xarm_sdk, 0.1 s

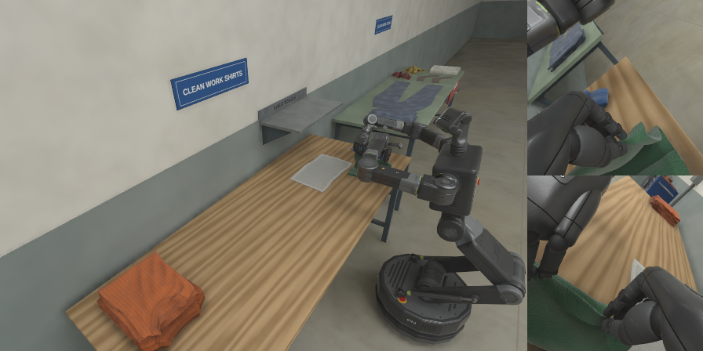R 548 -186 130, 0 7 -100, 2 100 7, 0, tips 15 35 126, 21 50 126, 4 50 125, -12 47 122, -28 49 109. L 398 -188 126, 0 -8 -100, 2 100 -8, 0, tips 14 -37 126, 22 -53 127, 3 -51 126, -13 -47 121, -28 -48 109. Base. Camera 27 1510 1045, 52 -67 -53, -81 -59 -5
right.set_servo_cartesian([547.5, -186.4, 129.7, 175.8, -0.3, 178.8])
right.set_gripper_position(0)
right.move_thumb(15.4, 35.5, 125.6)
right.move_index(21.5, 50.3, 125.6)
right.move_middle(3.9, 50.2, 124.7)
right.move_ring(-12.5, 46.9, 122.0)
right.move_little(-27.9, 49.3, 109.4)
left.set_servo_cartesian([398.4, -188.2, 126.2, -175.7, 0.0, 178.8])
left.set_gripper_position(1)
left.move_thumb(14.3, -37.1, 125.8)
left.move_index(22.0, -53.1, 126.5)
left.move_middle(3.5, -51.2, 126.2)
left.move_ring(-13.0, -46.9, 121.3)
left.move_little(-27.9, -48.4, 109.2)
base.move(0.0, 0.0, 0.0)

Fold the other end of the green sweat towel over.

right.set_servo_cartesian([547.8, -172.0, 153.5, 173.7, -0.2, 178.7])
right.move_thumb(15.5, 50.1, 120.7)
right.move_index(20.7, 44.0, 122.9)
right.move_middle(4.1, 49.3, 123.9)
right.move_ring(-12.5, 46.8, 122.0)
right.move_little(-27.8, 49.8, 109.4)
left.set_servo_cartesian([398.7, -173.8, 149.5, -174.0, -0.1, 178.8])
left.set_gripper_position(0)
left.move_thumb(15.4, -52.1, 121.0)
left.move_index(20.8, -45.6, 124.1)
left.move_middle(4.3, -47.7, 124.3)
left.move_ring(-12.9, -46.6, 121.1)
left.move_little(-27.8, -48.4, 109.2)
base.move(0.0, 0.1, 0.0)
